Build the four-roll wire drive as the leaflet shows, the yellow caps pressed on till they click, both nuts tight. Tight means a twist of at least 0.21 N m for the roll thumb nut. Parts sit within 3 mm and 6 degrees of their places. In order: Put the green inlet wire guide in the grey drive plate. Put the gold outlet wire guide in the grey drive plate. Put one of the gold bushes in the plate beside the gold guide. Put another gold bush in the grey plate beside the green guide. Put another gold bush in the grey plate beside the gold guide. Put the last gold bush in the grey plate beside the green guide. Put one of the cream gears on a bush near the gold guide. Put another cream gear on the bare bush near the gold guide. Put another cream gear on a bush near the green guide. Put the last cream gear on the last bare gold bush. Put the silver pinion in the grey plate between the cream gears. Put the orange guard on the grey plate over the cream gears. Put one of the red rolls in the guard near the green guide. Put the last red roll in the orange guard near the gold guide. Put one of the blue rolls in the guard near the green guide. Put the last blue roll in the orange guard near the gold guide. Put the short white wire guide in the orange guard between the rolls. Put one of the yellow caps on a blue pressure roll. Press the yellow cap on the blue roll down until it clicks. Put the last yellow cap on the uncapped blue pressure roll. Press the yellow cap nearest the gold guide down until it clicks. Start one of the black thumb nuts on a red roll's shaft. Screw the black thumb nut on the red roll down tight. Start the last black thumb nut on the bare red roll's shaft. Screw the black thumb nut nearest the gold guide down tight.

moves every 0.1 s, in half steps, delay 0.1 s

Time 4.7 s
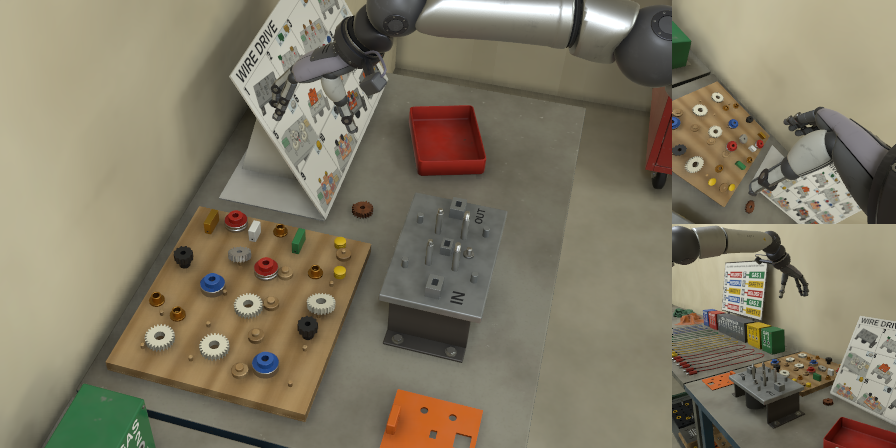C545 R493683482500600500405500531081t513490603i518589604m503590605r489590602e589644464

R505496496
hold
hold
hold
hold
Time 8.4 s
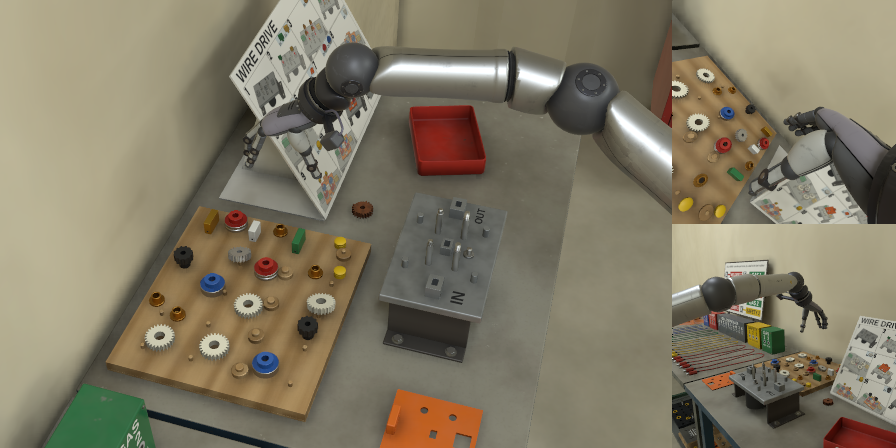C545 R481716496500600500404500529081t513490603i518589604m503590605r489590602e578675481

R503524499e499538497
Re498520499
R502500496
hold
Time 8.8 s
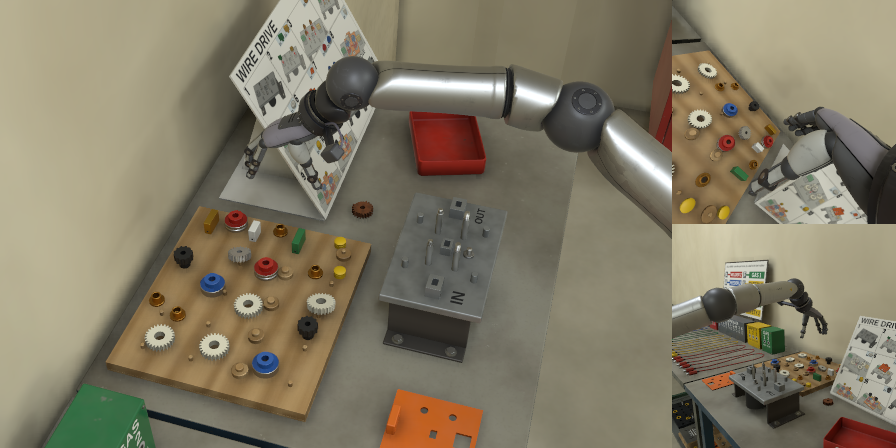C545 R481720497500600499404500529081t513490603i518589604m503590605r489590602e578681481

hold
hold
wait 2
Rr500496501
Ri501500500m501500500r500476499
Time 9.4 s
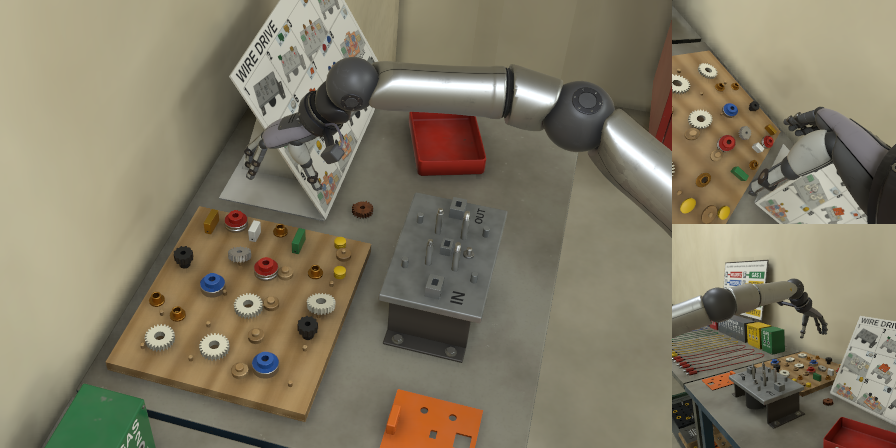C545 R481720496500600500404500529081t513490603i518589604m503590605r489590602e578681481

Ri502500500r501449481
Rm502500500r502450459
Rr503470459
Rr502492471
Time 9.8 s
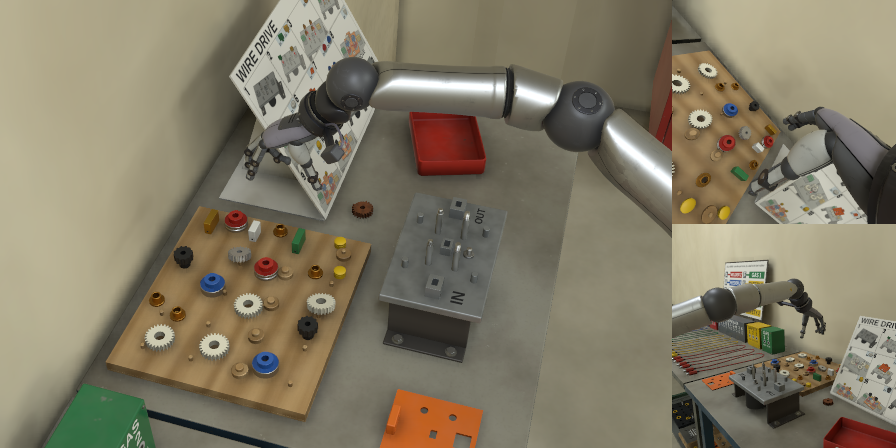C545 R481721496500600500404500529081t513490603i519589604m505590605r491536576e578681481

hold
Rr500499495
R502506501t500506501i500491501m500493500r500500498
R505524507t500512501i500485501m500488500
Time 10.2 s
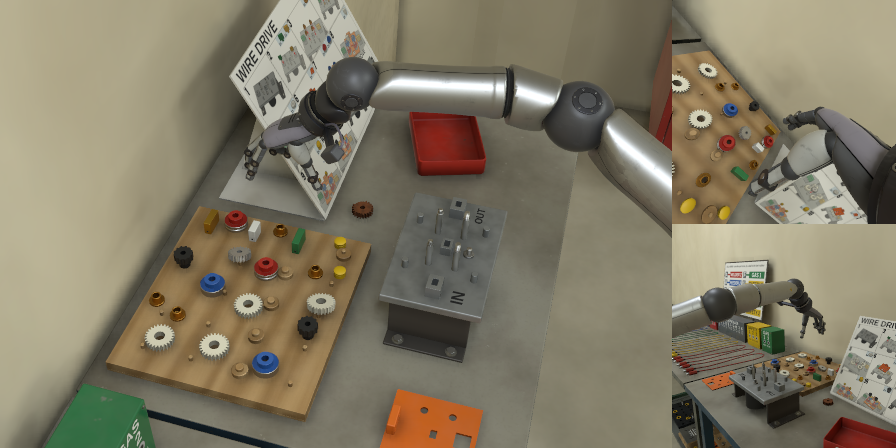C545 R481721496500600500404500529081t513489603i520589604m505590605r492534557e578681481

R511552517m500488500r500500499
R514582528t500512500i500489500m500488500
R516604534t500512500i500488500m500488500
R516614534t500514500i500488500m500488500
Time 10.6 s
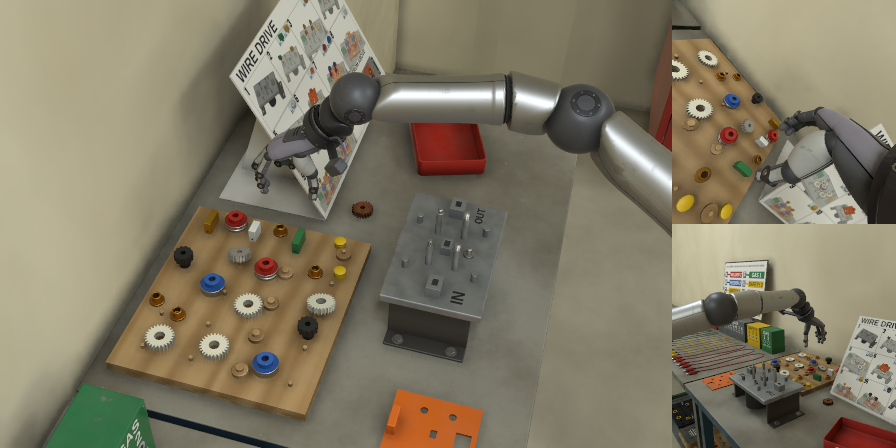C545 R483731500500600500404500529058t513503604i520572605m505575605r492534556e579684484

R515608526t500513500i500489500m500488500
R512588516t500511500i500495500
R506560506t500503500i500496500m500495500
R503530499t500503500m500496500
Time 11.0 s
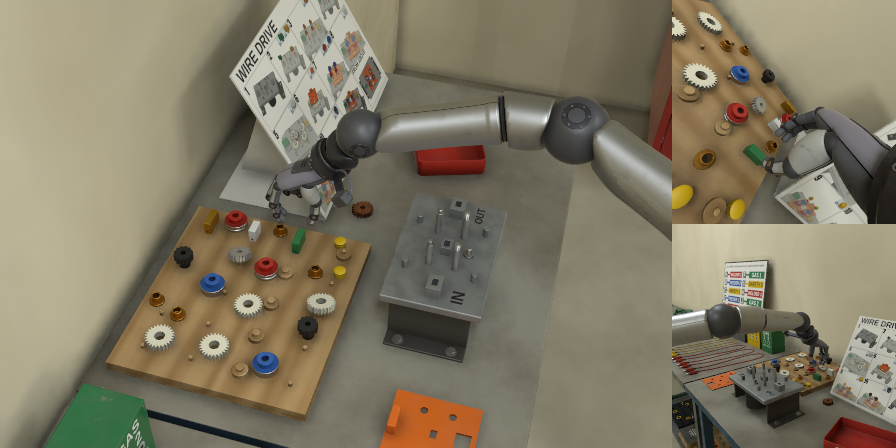C545 R485749505500600499404500529031t513518605i520560605m505562605r492534555e580691486

R501510498t500503499i500496499m500497499
Rt500501500i500499500m500498500
Rt500505499i500497499m500497499
Rt500500501i500501500m500500501
Rm500501500
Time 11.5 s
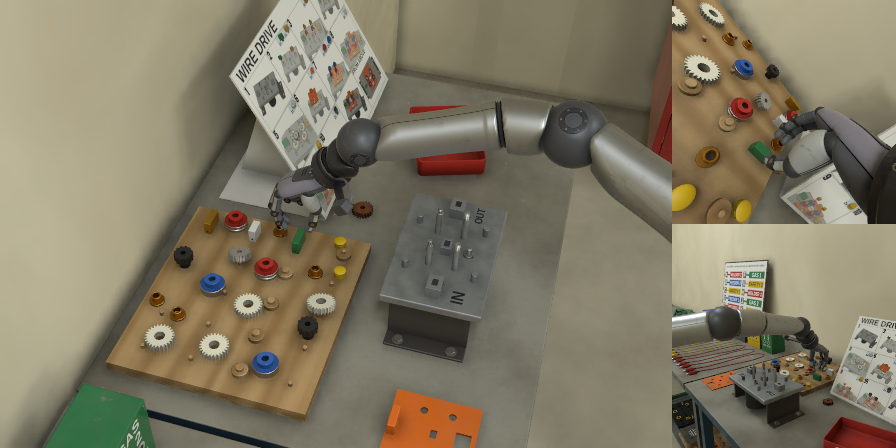C545 R485752505500600500404500529023t513521604i520557605m505557605r492534555e580693486

hold
Rt500499500
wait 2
R504518497t500502499i500501500e498514504
R504538497502502501500t501510498i500498500m500497499r500500499e499518502
R504550497t500503500m500497500r500501500e497524501
